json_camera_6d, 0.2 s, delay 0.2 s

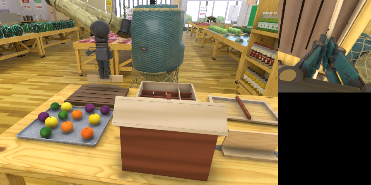R -185 -94 927, 0 91 42, 4 -42 91, 4. Base. Camera 423, 0 -91 -42
{"arm": {"position": [-0.185, -0.094, 0.927], "rotation": [-0.999, -0.014, 0.040, 0.042, -0.419, 0.907], "gripper": 0.004}, "base": [0.000, 0.000, 0.000]}

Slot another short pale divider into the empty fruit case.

{"arm": {"position": [-0.082, -0.093, 0.894], "rotation": [-0.938, 0.150, -0.313, -0.347, -0.394, 0.851], "gripper": 0.000}, "base": [0.000, 0.000, 0.000]}
